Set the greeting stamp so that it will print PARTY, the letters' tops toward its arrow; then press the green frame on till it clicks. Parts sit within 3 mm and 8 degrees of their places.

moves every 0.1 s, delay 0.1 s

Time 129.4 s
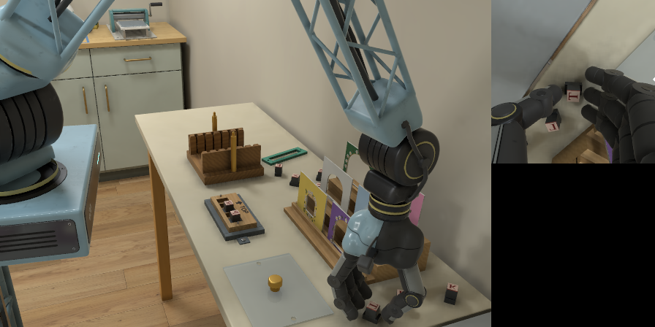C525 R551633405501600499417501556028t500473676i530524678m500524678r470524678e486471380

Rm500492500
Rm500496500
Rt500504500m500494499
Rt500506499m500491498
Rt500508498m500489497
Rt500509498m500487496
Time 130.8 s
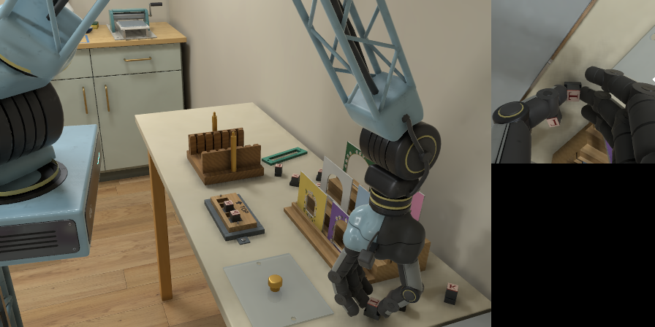C525 R551628405501600499417501556012t500481676i530524678m500517679r470524678e482467381

R469466529500491500500
R457480540500486501500
R450492546500482501500
R449497548501480501500
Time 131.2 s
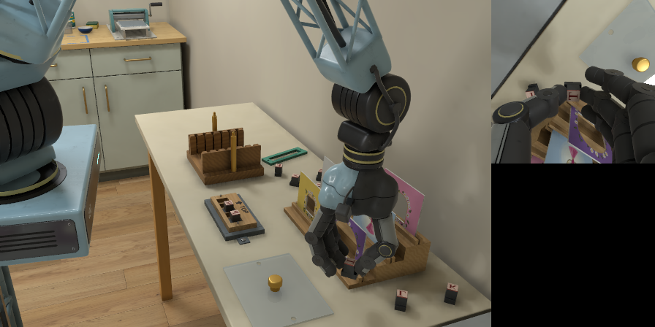C525 R537616418501600499410501544012t500481676i530524678m500517679r470524678e470456388

R449499550501479501500
R452500551501480501500
R455500554500479501500
R457500555500479501500
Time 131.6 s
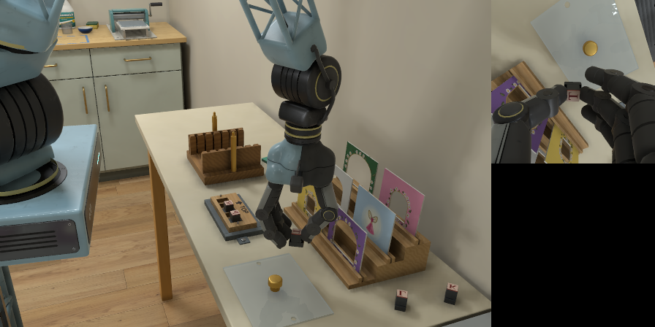C525 R517615439501600499401501516012t500481676i530524678m500517679r470524678e466451399

R461500558501479501500
R463500559501480501500
R466501560501480501500
R467502561501481501500
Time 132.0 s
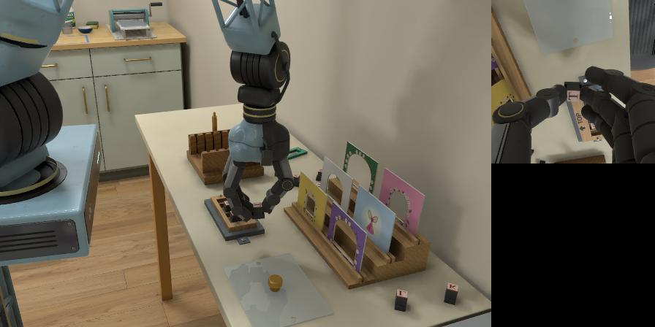C525 R503615460501600499401501490012t500481676i530524678m500517679r470524678e467450408

R469505558501484501500
R473508551501489501500
R482511533500494500500
R491512516
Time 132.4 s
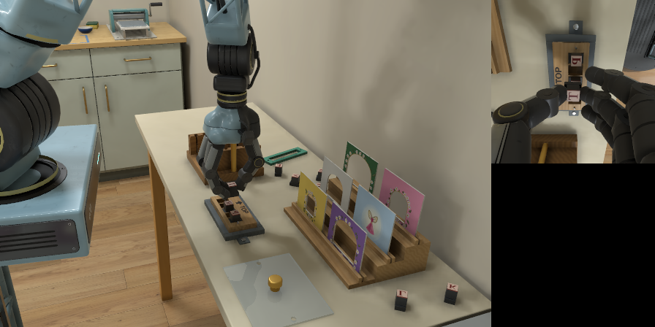C525 R490617484500600499405500468012t500481676i530524678m500517679r470524678e472452422

R497508505
R499505502
hold
hold
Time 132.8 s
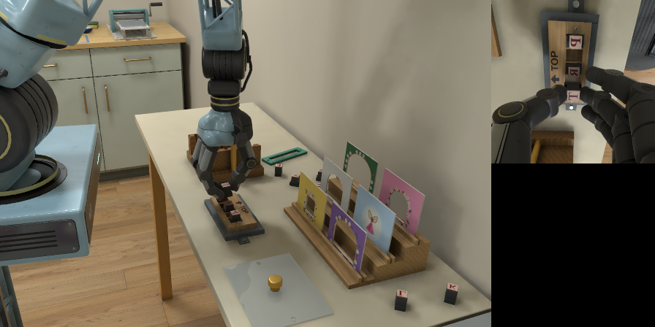C525 R487621488500600499406500466012t500481676i530524678m500517679r470524678e475454428

hold
R500502499500500501500
R500506499
R501510499500499501500
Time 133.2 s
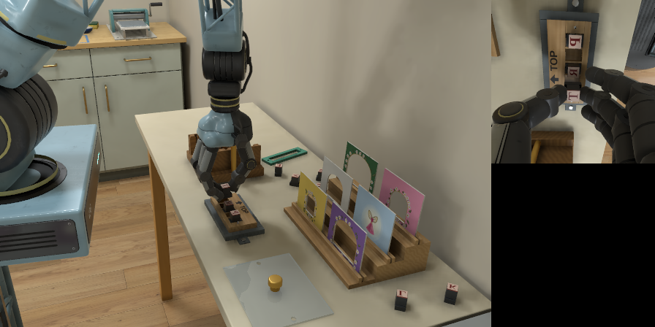C525 R487622488500600500406499466012t500481676i530524678m500517679r470524678e476455428

R500511499500499501500
R500511499
R500511499
R500510500
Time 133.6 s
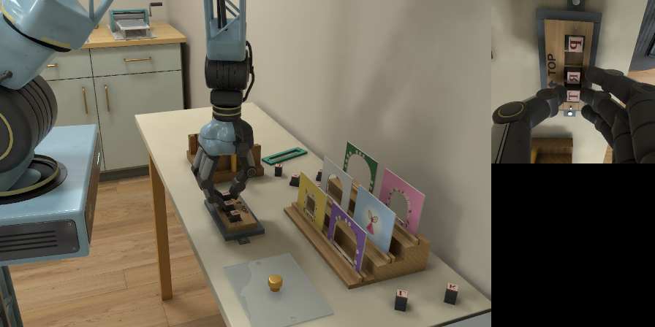C525 R487627488499600500406498465012t500481676i530524678m500517679r470524678e480458430

R500508500
R500504500
R500501500
Rt500499500m500496498
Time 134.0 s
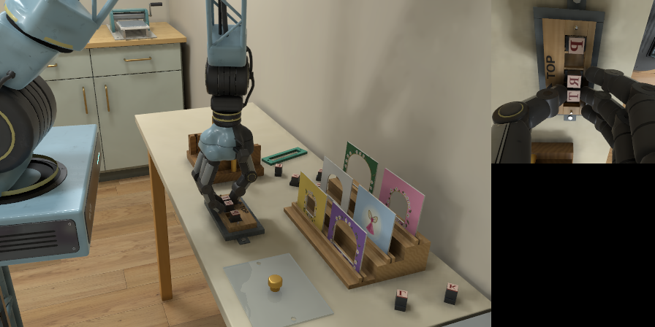C525 R487629488499600500406499465012t500481676i530524678m500517679r470524678e481459432

Rm500494497
Rt500490500m500503498
Rt500485499m500507498
Rm500508499
Rt500485499m500506502
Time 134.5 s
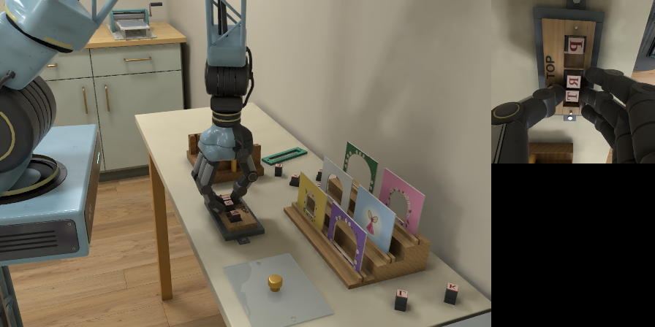C525 R487629488499600500406499465021t500475675i530524678m500520677r470524678e481459432

Rt500491500m500501502
Rt500500501
Rt500509501
Rt500511501
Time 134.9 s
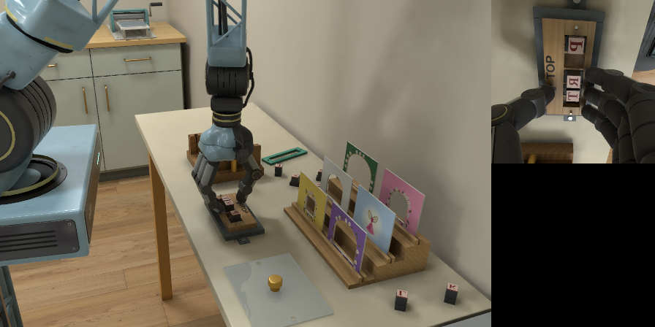C525 R487629488499600500406499465038t500463675i530524678m500525679r470524678e481459432

Rt500517500
Rt500518499m500498499
Rt500521496m500496498
Rt500525493m500498500
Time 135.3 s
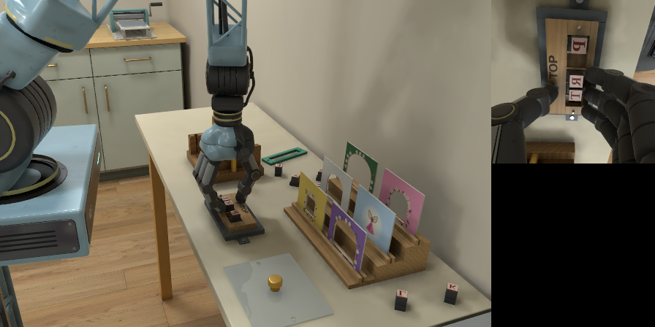C525 R488629488500600500406500465032t500468678i530524678m500524679r470524678e481459432

Rt500526490m500500501
Rt500525491m500501501
Rt500524491
R494497497t500522491m500499499
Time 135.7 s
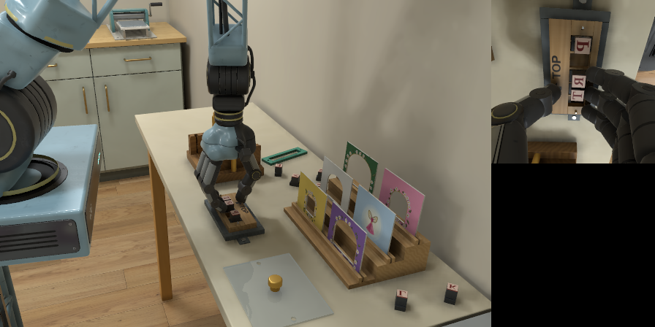C525 R489629489500600500406500465030t500471678i530525678m500525680r470524678e481459432

R494489497t500521491m500498499
R500478503499501502500m500496498
R510470511500503501500t500519491m500495498
R527474524500511498500t500512493m500499500
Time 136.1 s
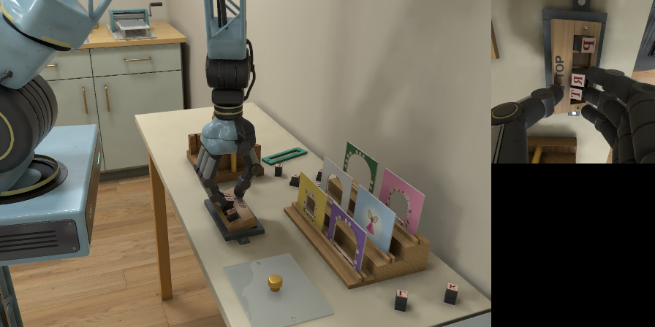C525 R489622490500600500406500466015t500484672i530525678m500522678r470524678e477456427

R543485536501521494500t500493503m500502501
R553496541501527491500t500486506
R558500537500529490500t500485506m500502500
R562500529500530489500
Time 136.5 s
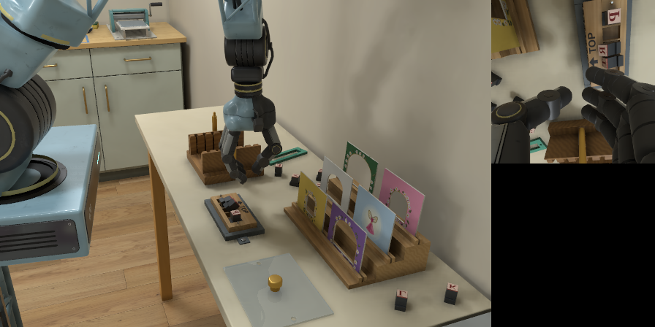C525 R507617504509600500400509495019t500481673i530525678m500523679r470524678e478458438

R566500523499530488500t500494502
R564503517498527489500t500497501
R559507512497523491500
R544512507498515493500
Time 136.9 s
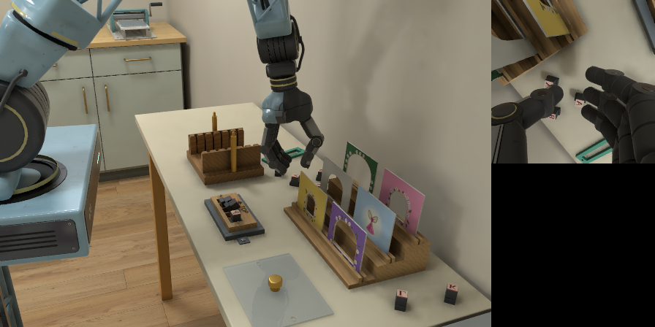C525 R531617512519598493407520530026t500474675i530525678m500524678r470524678e481463449

R525515503499507496500
R509512500
hold
R500501500
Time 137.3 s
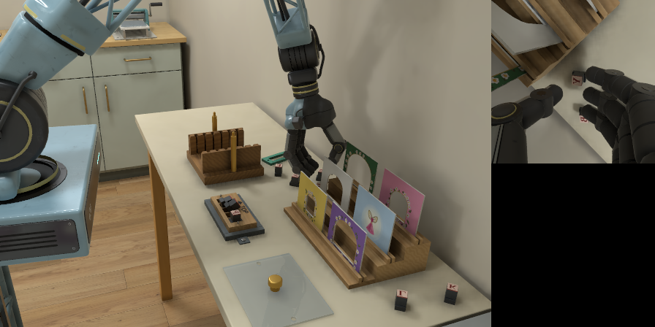C525 R543622514523597488413526543027t500474676i530525678m500524678r470524678e486470456

hold
hold
R500503499
R500507498
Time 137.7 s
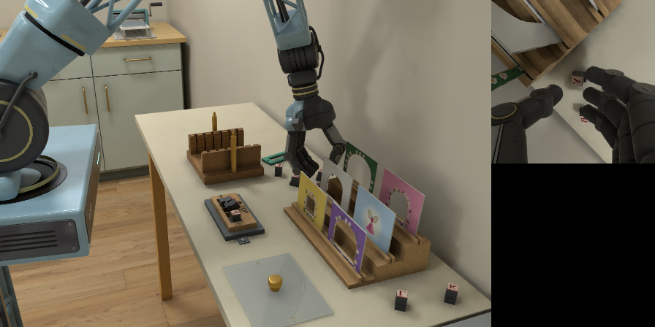C525 R543622514523597488413526543027t500474676i530525678m500524678r470524678e486470456

R501515497500500499500
R501522496
R500522497
R500516499
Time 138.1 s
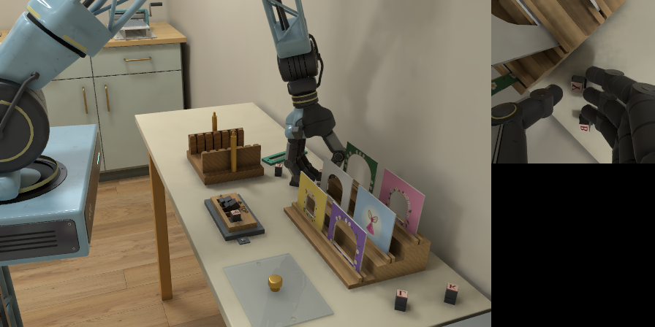C525 R543628513524596488414527543027t500474676i530525678m500524678r470524678e488472459

R500509499
hold
hold
hold
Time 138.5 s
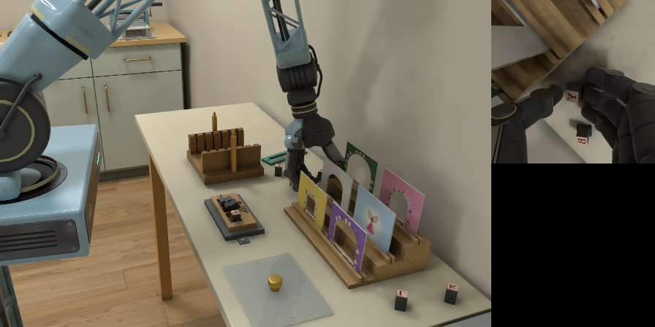C525 R543633512524596488414527543027t500474676i530525678m500524678r470524678e489475461

hold
R500492501
R500482500
R496465499500499500500
R489455497500496502500
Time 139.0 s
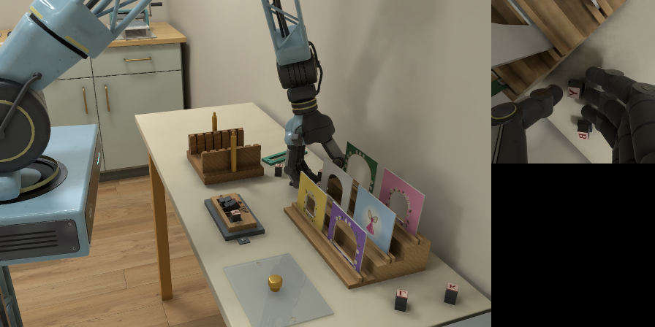C525 R543628512524596489414527542027t500474676i530525678m500524678r470524678e486470458

R468462493502487506500
R448478487503478510500
R439491481503473513500
R440497477502472514500
